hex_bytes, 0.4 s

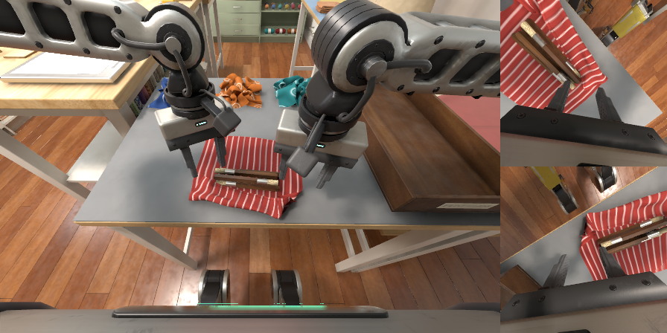R 95 273 185, 0 100 0, -96 1 29, 57. L -85 282 219, 0 99 -14, -87 -7 -49, 48. Base. Head 0 53. Camera 347, 0 80 61, 100 0 0

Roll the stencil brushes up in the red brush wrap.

8C788F8448037FE73274988089982385073AB8B7CD800800800800800
